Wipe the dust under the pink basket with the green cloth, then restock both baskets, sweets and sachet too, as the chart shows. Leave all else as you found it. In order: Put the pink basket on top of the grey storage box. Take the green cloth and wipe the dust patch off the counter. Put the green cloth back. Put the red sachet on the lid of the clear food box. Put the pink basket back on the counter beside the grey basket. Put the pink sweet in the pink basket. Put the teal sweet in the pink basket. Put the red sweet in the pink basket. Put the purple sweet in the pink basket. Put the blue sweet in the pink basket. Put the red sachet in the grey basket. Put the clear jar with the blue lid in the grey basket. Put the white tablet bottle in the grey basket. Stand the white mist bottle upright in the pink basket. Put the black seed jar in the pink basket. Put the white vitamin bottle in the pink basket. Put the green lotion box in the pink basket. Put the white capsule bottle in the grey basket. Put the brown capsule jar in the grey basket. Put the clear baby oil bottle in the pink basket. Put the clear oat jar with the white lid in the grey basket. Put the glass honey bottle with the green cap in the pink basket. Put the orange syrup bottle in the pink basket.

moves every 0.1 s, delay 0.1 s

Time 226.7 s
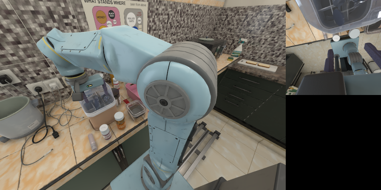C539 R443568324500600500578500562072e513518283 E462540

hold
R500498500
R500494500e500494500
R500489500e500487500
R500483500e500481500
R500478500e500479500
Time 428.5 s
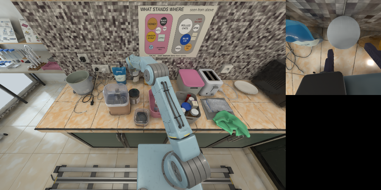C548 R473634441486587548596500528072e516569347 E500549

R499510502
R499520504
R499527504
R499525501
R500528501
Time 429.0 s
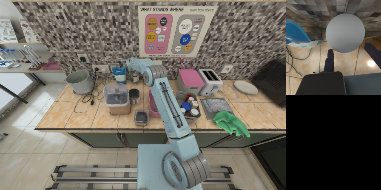C548 R472640443486586549596500528072e515572349 E500549

R499520503
R500504502
R499502505
R498503509
R498501508
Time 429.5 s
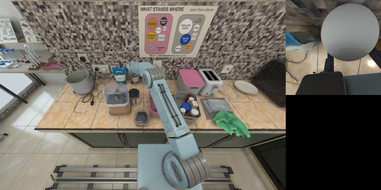C548 R472648444486587548596500528072e514577350 E500549

R499502505
hold
hold
R500500502500500500490
R500500502500500500490
R500500502500499500490
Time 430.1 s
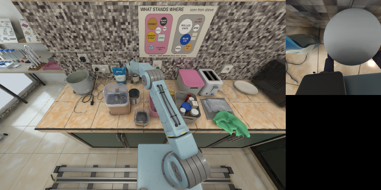C548 R471648445487587548596500527072e513580352 E500549

hold
hold
hold
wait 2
R500493501
R502485498500500500500
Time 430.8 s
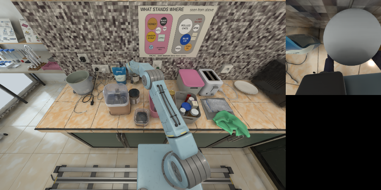C548 R471648445487587548596500527071e513580352 E500549

R508476489501501500500
R514473478501502500500
R520473470500503500500
R524476466500504500500
R526477464500505500500
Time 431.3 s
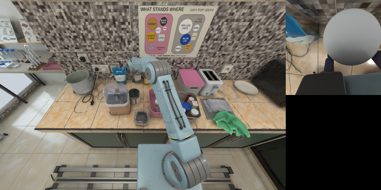C548 R478636435488586549597500524071e517564344 E500549

R527477463499505500500
R528477465499504500500
R530477467500504499500
R531476467500505499500
R531477467500505500500
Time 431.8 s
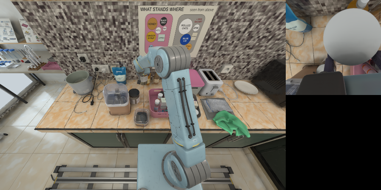C548 R493624416492587550599500515071e524542327 E500549

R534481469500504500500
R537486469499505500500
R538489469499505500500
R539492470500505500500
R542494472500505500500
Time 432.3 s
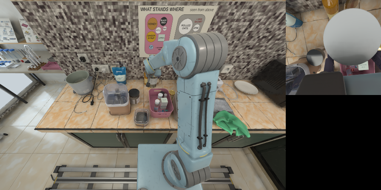C548 R513616399496587550600501506071e534528310 E500549

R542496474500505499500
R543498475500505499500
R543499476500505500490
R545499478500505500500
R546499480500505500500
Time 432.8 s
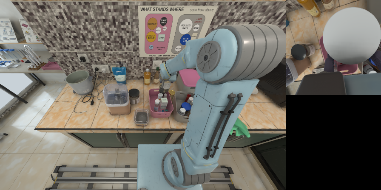C548 R536615385501587550600500497070e542521297 E500549

R547499481500505500500
R548500483500505500500
R546500485500505500500
R546499487500505499500
R537499489500504499500
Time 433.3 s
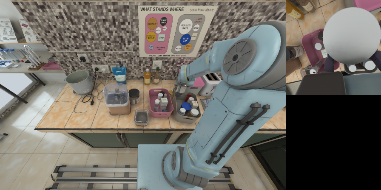C548 R562614376506586550599501487070e551519288 E500549

R526500493500503500500
R514500497
hold
R500499500
hold
